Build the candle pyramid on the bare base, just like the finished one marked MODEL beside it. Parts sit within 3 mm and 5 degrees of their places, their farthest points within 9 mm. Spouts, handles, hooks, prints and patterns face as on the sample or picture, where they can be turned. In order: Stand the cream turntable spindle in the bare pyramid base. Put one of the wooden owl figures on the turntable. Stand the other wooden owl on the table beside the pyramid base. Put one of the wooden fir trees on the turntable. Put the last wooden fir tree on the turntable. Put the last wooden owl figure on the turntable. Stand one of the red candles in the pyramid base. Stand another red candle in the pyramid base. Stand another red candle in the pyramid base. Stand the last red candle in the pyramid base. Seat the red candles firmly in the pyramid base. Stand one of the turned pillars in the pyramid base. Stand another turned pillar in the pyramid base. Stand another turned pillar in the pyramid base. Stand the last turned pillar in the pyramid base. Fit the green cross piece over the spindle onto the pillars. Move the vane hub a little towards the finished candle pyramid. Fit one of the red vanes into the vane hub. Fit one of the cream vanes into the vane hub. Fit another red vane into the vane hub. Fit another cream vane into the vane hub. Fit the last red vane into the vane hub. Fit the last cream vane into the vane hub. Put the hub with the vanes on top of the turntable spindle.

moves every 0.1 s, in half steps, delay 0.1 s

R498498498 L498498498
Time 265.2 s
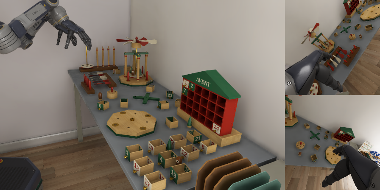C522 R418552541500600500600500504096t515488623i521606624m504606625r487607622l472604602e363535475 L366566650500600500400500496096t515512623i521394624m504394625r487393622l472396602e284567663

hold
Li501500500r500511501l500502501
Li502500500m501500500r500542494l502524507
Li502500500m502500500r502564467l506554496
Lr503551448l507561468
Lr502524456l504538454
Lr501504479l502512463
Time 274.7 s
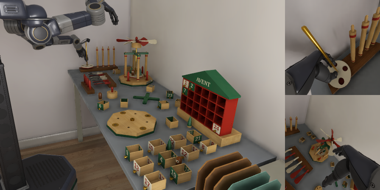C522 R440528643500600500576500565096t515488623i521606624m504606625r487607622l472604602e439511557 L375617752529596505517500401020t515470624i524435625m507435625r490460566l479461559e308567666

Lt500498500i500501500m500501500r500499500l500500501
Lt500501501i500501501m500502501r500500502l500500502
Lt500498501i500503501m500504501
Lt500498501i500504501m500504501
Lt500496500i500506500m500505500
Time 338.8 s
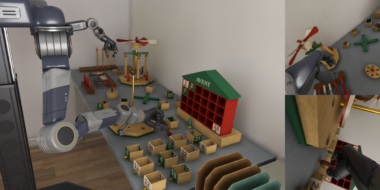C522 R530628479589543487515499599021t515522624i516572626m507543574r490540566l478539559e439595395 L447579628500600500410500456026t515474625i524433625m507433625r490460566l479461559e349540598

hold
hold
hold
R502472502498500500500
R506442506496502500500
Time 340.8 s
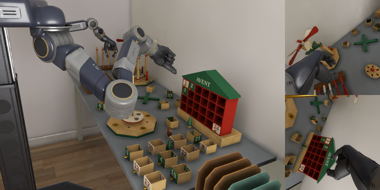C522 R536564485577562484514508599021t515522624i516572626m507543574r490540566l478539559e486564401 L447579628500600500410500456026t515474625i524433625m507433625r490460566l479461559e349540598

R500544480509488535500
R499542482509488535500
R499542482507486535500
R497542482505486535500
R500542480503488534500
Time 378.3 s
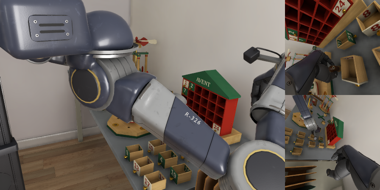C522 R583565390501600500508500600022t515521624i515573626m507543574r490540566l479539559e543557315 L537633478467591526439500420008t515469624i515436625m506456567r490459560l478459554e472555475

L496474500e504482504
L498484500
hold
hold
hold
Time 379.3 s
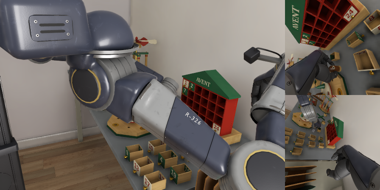C522 R583565390501600500508500600022t515521624i515573626m507543574r490540566l479539559e543557315 L532619480470591529431501427009t515469624i515436625m507456567r490459560l478459554e465546485

L413468537500532500500e404462569
L409488539500530500500e399468558
L409500539500528500500e394476548
L413516537500528500500e395486536
L423530534500526500500e402490527
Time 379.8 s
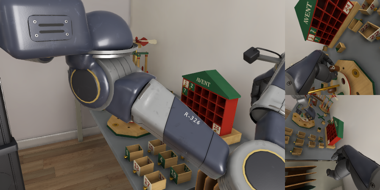C522 R583565390501600500508500600022t515521624i515573626m507543574r490540566l479539559e543557315 L508613492481591538412502452009t515469624i515436625m507456567r490459560l478459554e439535503

L442532524500520500500e429498515
L463528513500514500500e457500507
L483516507e482502503
hold
hold
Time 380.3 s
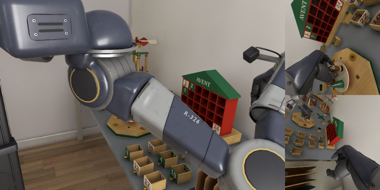C522 R583564390501600500508500600022t515521624i515573626m507543574r490540566l479539559e543557315 L497619496487591540406502465009t515469624i515436625m507456567r490459560l478459554e422535507

hold
L498500498498500500500
L498502498
L498506500
L498508500
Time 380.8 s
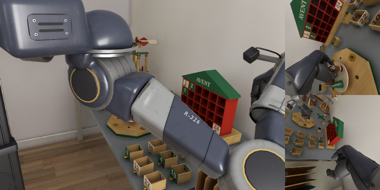C522 R583565390501600500508500600022t515521624i515573626m507543574r490540566l479539559e543557315 L497620496487591539406501465009t515469624i515436625m507456567r490459560l478459554e422535507

L498508500
L498510500
hold
hold
hold
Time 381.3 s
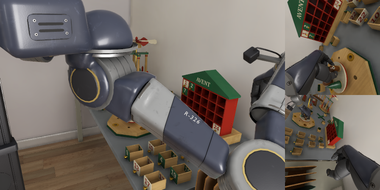C522 R583565390501600500508500600022t515521624i515573626m507543574r490540566l479539559e543557315 L497622496487591539406501465009t515469624i515436625m507456567r490459560l478459554e422537507

L498502500
L498504500500502500500
hold
Lt500495499i501505499
Lt500498500i500502500
Lt500501500i500499500
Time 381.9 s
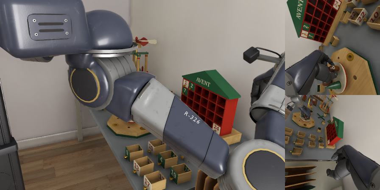C522 R583565390501600500508500600022t515521624i515573626m507543574r490540566l479539559e543557315 L497623496487591539406501466009t515469624i515436625m507456567r490459560l478459554e422537507

Lt500502500i500498500
Lt500503500i500497500
Lt500503500i500497500
Lt500503500m500500502r500500502l500500501
Ll500500502
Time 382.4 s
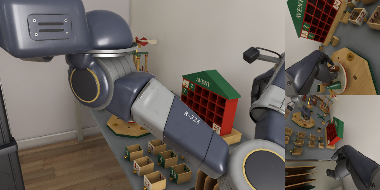C522 R583565390501600500508500600022t515521624i515573626m507543574r490540566l479539559e543557315 L497623496487591539406501466014t515473625i515432626m507456567r490459560l478459554e422537507

Lm500499503r500499503l500500503
Lt500501500m500500502r500500502l500500502
L498496498t500504500i500497500m500500502r500500502l500500502
L501476488t500506500i500495500m500500502r500500502
L504456480m500500502r500500502
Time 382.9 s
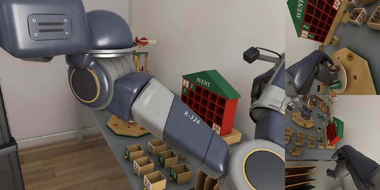C522 R583565390501600500508500600022t515521624i515573626m507543574r490540566l479539559e543557315 L497622496487591539406501466017t515475625i515431626m507456570r490459563l478459557e422537507

L504450478m500500502e512470501
L504456480m500501503r500501501l501501501e514470497
L503474488
Lr500501501
Ll501501501
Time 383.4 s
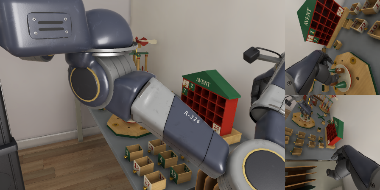C522 R583565390501600500508500600022t515521624i515573626m507543574r490540566l479539559e543557315 L499612491487591539406501466024t515480624i515426626m507456574r490459565l478460559e424531507

hold
hold
Le492518501
Le484538501
Lt500499500i500502500e482540501
R487502511 L496482502t500497500i500503500e478530500
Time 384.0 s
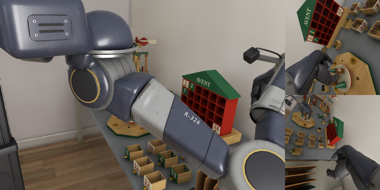C522 R583565390501600500508500600022t515521624i515573626m507543574r490540566l479539559e543557315 L499612491487591539406501466024t515480624i515426626m507456574r490460566l479461560e422535507

R474512526 L496456504t500493499i500507499m500500498r500500498l500500498e476506502
R458522545 L494430506498498498500t500498500i500503500m499500500r501500500l500499500e480468502
R447528558 L494408506t500494499i500507499m500500499r500500499l500500499
R441530566 L493398508498498500500t500501500i499500500m500500501r500500501l500500501
R439532567 L491396507i500499500m500500501e476436496
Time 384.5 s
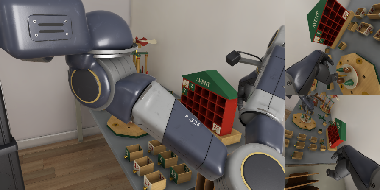C522 R575569399501600500508500600022t515521624i515573626m507543574r490540566l479539559e543561318 L498598493487592538406502465017t515476624i515432625m506457573r490460565l479461559e416532507

R441532568e506516529 L491394507498500500500
R441530564e508514531 L494394506498500500500t500501500e478468496
R450524552e506512529 L489398515494498498500e472502498
R465518537 L480404531490496497500e464518499
R480510523 L468424554486492495500e446526498
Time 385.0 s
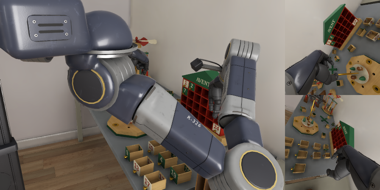C522 R560578416501600500508500600022t515521624i515573626m507543574r490540566l479539559e545566326 L496569495488593535407501464018t515476624i515431625m506457574r490460566l478461559e408521506

R489502507 L454450575481490492500e433528491
R496498500 L445474588477488490500e421536486
L443490592475488490500e429538482
L445498592477488488500
L447498590477488488500
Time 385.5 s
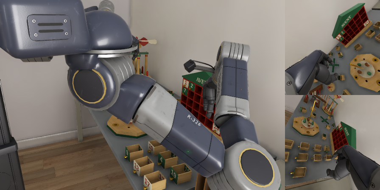C522 R557579419501600500508500600022t515521624i515573626m507543574r490540566l479539559e545566328 L484557515492598516410500456018t515476624i515431625m506457574r490460566l478461559e390529503

L454498575481488490500
L466500552487492493500e485516493
L480500529492496495500e490506495
L491498509
hold
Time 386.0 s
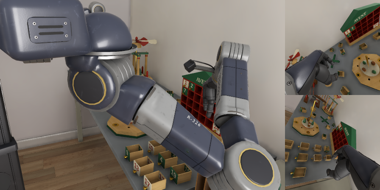C522 R557579420501600500508500600022t515521624i515573626m507543574r490540566l479539559e545566328 L474557532500600499414500448018t515476624i515431625m506457574r490460566l478461559e382537500

hold
hold
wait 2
L500498496
R500500498
hold
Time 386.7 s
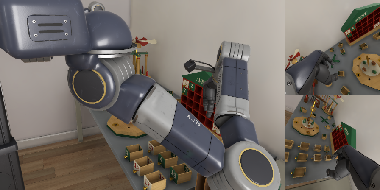C522 R557579420501600500508500600022t515521624i515573626m507543574r490540566l479539559e545566328 L474557532500600500414500448018t515476624i515431625m506457574r490460566l478461559e382536500

hold
hold
R498498498 B502503502
B507510506
B513519511
